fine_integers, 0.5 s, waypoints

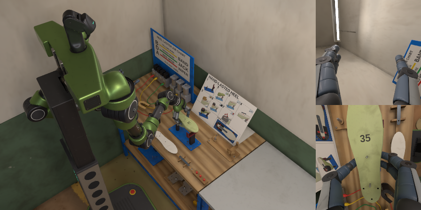R 546 14 971, 9 -24 -97, -99 -10 -7, 47, tips 0 -31 145, 12 34 147, -12 32 147. L 313 222 1290, 78 0 63, 63 0 -78, 126, tips 0 75 146, 12 -74 147, -12 -74 147. Base. Camera -202 -1108 2506, 32 62 -72, 86 -51 -6
54610,1423,97085,22208,-20241,3508,4722,0,-3137,14479,1152,3404,14677,-1152,3186,14653,31265,22172,128970,-6993,6986,-14548,12610,0,7484,14559,1151,-7362,14675,-1151,-7362,14675,0,0,0

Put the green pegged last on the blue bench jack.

54646,1449,94218,22221,-20253,3510,3253,0,-838,13731,1152,1208,14090,-1152,1284,14156,31248,22178,128974,-6968,7004,-14544,12610,0,7484,14559,1151,-7361,14675,-1151,-7361,14675,3,6,1
